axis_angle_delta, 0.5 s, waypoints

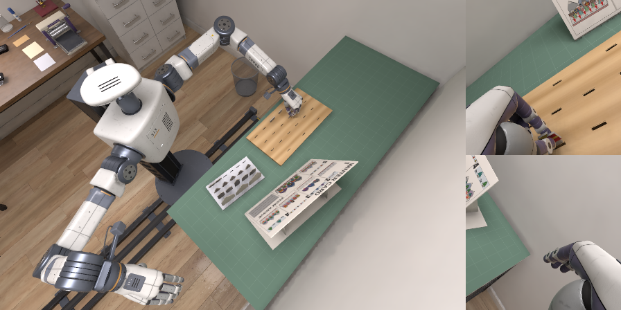R 402 -478 1164, 0 0 -100, 100 0 0, 96, tips 15 -12 123, 21 106 124, 4 106 125, -13 107 122, -28 104 102. L 622 355 847, 9 -3 -100, -93 35 -9, 0, tips 15 -41 124, 16 -54 126, 7 -44 71, -10 -40 63, -21 -39 57. Base. Camera 629 -346 1877, -19 35 -92, 94 32 -8

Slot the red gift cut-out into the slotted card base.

right position: 0.0 0.0 0.0
left position: 0.0 0.0 1.8; thumb: 0.1 -0.8 -0.2; index: 0.2 0.8 -0.3; middle: 0.0 0.0 -0.5; ring: 0.0 0.0 -0.5; little: 0.0 -0.1 -0.3
base: 0.0 0.0 0.0
